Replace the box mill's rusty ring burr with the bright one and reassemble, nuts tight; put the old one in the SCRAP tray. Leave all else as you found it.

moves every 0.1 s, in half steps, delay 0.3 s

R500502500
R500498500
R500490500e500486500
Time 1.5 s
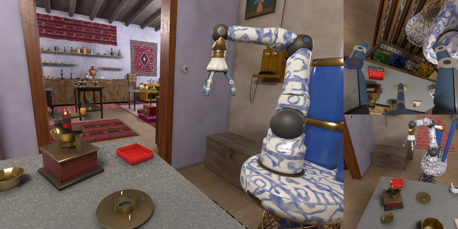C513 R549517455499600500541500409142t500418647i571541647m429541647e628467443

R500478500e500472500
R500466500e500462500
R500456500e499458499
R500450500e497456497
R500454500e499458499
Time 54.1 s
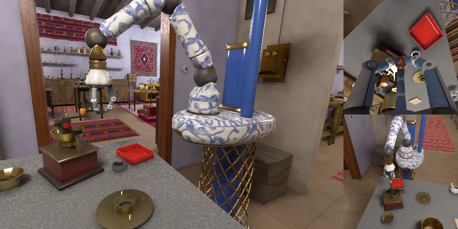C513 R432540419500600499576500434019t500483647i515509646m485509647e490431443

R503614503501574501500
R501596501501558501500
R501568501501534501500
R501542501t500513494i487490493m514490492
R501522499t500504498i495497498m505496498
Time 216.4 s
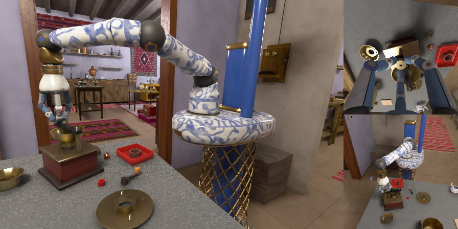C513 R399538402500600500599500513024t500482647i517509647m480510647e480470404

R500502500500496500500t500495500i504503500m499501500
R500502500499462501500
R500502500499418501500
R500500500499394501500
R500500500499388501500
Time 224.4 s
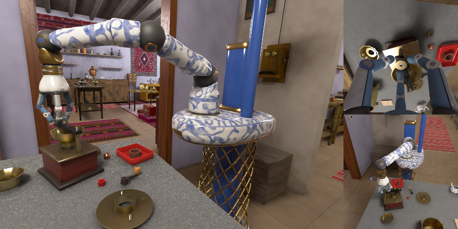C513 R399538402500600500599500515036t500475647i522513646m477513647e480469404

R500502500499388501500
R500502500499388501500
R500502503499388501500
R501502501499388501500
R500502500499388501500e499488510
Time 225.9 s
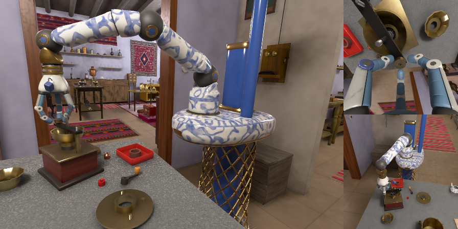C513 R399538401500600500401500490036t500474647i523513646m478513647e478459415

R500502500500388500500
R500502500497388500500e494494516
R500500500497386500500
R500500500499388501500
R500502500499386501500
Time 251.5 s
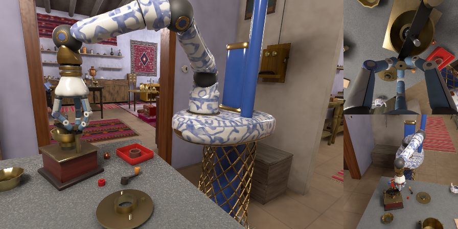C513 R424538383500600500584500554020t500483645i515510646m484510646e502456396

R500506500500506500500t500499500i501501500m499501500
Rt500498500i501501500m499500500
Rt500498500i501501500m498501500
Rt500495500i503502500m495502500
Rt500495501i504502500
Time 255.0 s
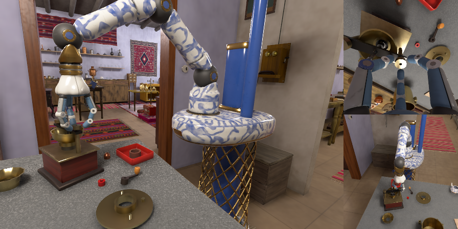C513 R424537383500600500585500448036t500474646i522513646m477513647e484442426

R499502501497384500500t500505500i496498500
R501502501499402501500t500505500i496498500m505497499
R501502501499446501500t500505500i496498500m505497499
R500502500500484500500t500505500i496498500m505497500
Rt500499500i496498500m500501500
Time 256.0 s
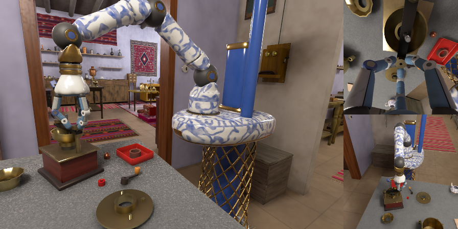C513 R424537383500600500585500553022t500481647i516510646m483509646e480443432

R501502501501602499500t500511495
R501502501501614499500t500513494i484492491m516491491
R501502501503616500500t500514493i482491490m518490490
R501502501503614500500t500516493i481490489m519489489
R501502501501616499500i481489489
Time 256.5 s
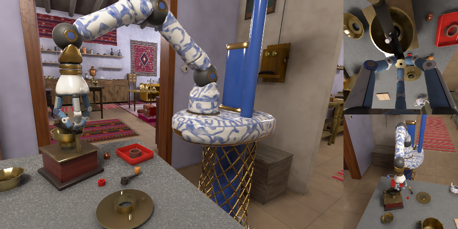C513 R424538383500600499599500488020t500482646i516509646m484509646e482443429

R501502501501616499500
R503502500503616497500m520489489
R503502500504616498500
R503502500503616500500
R503502500501614499500
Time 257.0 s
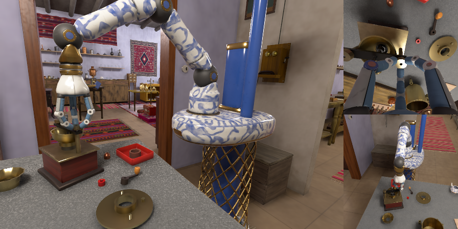C513 R424538383500600500535500406020t500483646i516510646m484508646e486442423

R501502499501614499500e520504472
R501504499503614500500
R501504499503616500500
R501504499501616499500
R501504499501616499500
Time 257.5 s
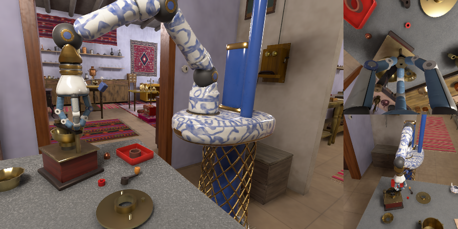C513 R425537383500600500433500426020t500483646i516509646m484508646e491443416

R501504499503614500500
R501504499503616500500
R500504497501614501500
R499504499500614500500e517512472
R499504499501614499500
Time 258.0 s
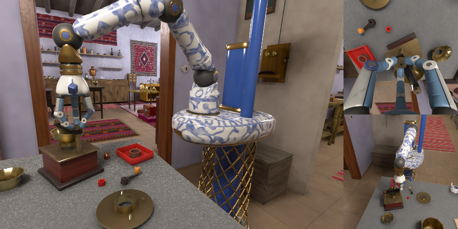C513 R425537383500600500403500525020t500483646i516510646m484508646e494445410

R499504499503616500500
R500504500503616500500
R500504500501614499500
R499504501501614499500
R499504501503616500500
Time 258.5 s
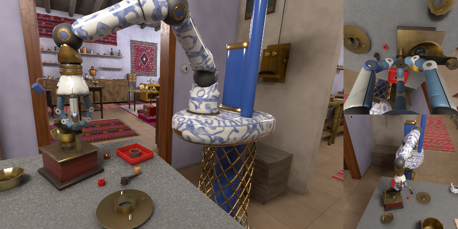C513 R425537383500600500477500597020t500483646i516510646m485508646e498449403

R499504501503616500500t500515492i481489488m520490488e516522474
R499504501503616500500
R499504501503616500500
R500504503501598499500t500509496i488493494m512494494
R500504503500554500500t500501499i497499499m502499499
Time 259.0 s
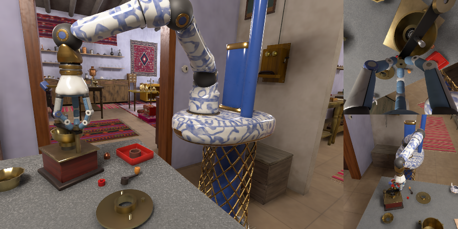C513 R425537383500600500576500565020t500483646i516509646m485509646e501454397

R501504501500518500500t500499500i500501500m499500500
Rt500499500i501501500m499500500
Rt500499500i501501500m499501500
Rt500498500i502501500m498501500
Rt500494500i505503500m495503500
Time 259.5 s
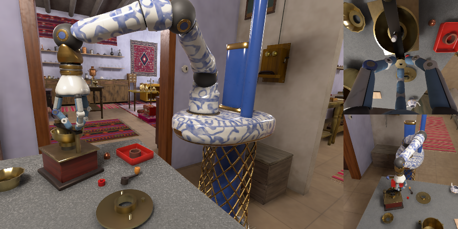C513 R425537383500600500597500524024t500480647i517510646m483509646e503456395

Rt500493500
Rt500496500i503501500
R499502501500470500500t500499500
R499502501500422500500
R500502500499392501500m500501500
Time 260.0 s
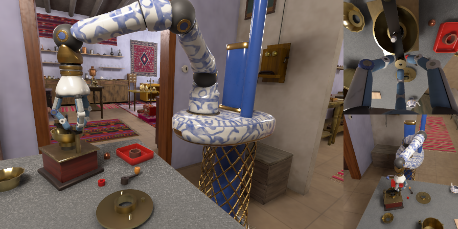C513 R425538383500600500597500525036t500473647i522513646m478512646e503457395

R500502500499384501500e494482519
R500500500497384500500
R500502500497384500500
R500500500499384501500
R500500500499382501500
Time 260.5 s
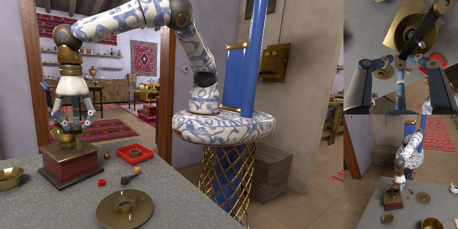C513 R425538383500600500538500592036t500474647i522513646m478513647e500452400

R500502500497382500500
R499502501497384500500
R500502500500384500500e490488520
R500502500499384501500
R500502500497382500500
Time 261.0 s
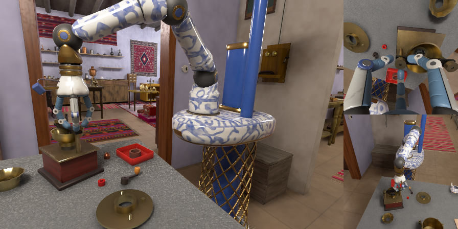C513 R424538383500600500435500576036t500474647i522512646m478513647e496447407

R501502501499384499500
R500500500497384500500
R500502500497382500500
R500502500499382501500e488494519
R500502500499384501500
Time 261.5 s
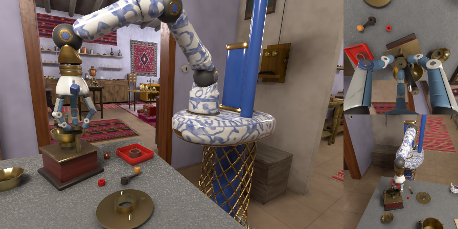C513 R424538383500600500403500476036t500474647i522512646m478513647e492444413

R500502500500384500500
R500502503499382499500
R500502500497384500500
R500502500497384500500
R500500500499382501500
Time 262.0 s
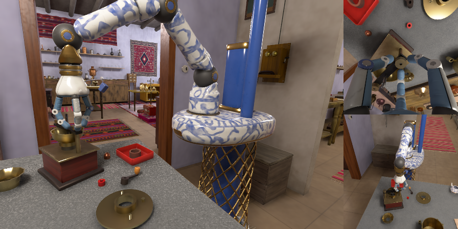C513 R424538383500600500478500402036t500474647i522512646m478513647e488443420

R500500500499382501500
R501502501497384500500e488498519
R501502501499384499500
R500502500497382500500
R500502500497384500500t500501500m500499500
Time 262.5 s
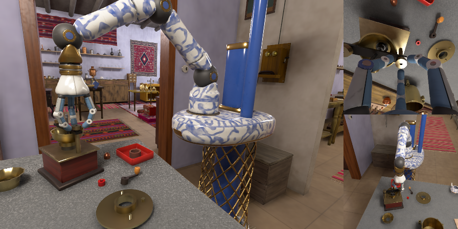C513 R424538383500600500577500436036t500474647i522512646m478513647e484442426

R500502500499384501500t500505500i496498500m504497500
R500502500499382501500t500505500
R500502500497414500500t500505500m504498500
R499502501497460500500t500505500i496498500m504498500
Rt500505500i496498500m504498500
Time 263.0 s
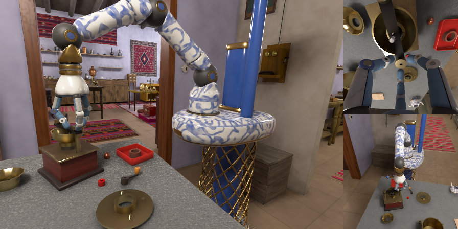C513 R424538383500600500591500540029t500478647i520511646m480511647e480444432

Rt500505500i496498500m501500500
Rt500503498i496498498m505497497
R500502500500506500500t500509495i489493494m513492493
R501502501500510500500t500514493i483490490m519489489
R500502500503540500500
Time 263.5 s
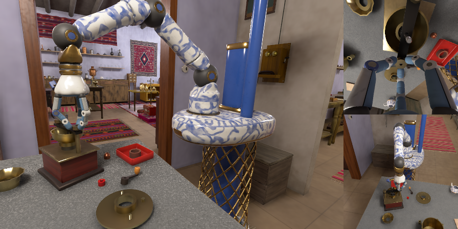C513 R424538383500600500583500556023t500482647i517510647m482510647e479444433

R499502501503582500500
R500502503501608499500t500514493i482491490m518488489
R501502501501616499500t500515493i481490489m519487489
R501502501503616500500m520487488
R501502501503616500500
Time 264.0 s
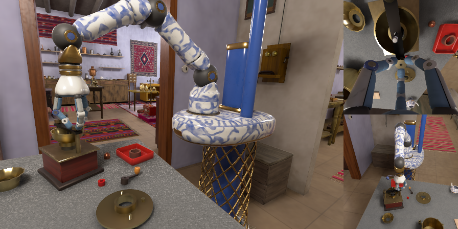C513 R424538383500600500600500505020t500483646i516509646m484510646e481443430

R501502501503616500500
R501502501503616500500
R501502501501616499500
R501502501501614499500
R501502501501614499500
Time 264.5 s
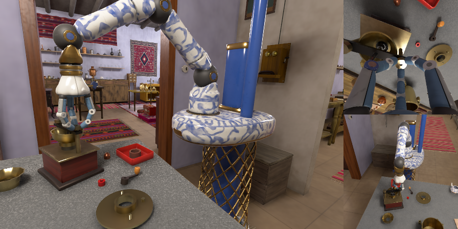C513 R424538383500600500550500413020t500484646i516509646m484510646e485442425

R501502501503616500500
R501502501503618500500
R500502500501616499500
R500502500501616499500
R501502501501616499500e519508471
